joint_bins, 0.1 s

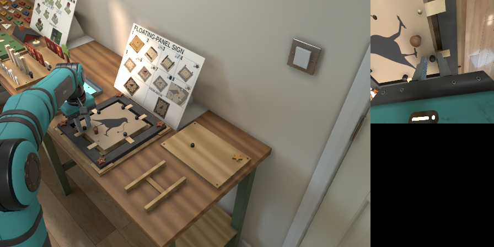R joints 18 9 100 0 70 -39, 703 -208 851, 0 0 -100, -35 94 0, 26. Base. Camera -246 -197 1642, 68 -31 -67, -41 -91 0

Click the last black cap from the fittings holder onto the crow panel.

129 127 127 128 130 127 60 128 128 128
